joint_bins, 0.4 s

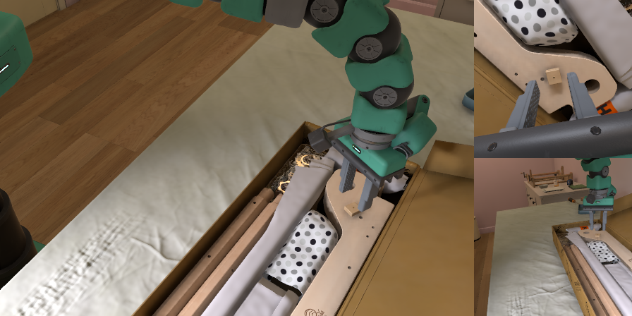R joints -17 29 4 3 0 27 -44, 768 139 847, -1 0 -100, -80 60 0, 37. Torso joints 391. Camera 791 -435 1413, -28 69 -67, 92 39 1

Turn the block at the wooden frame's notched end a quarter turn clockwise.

128 131 127 126 129 128 129 85 128
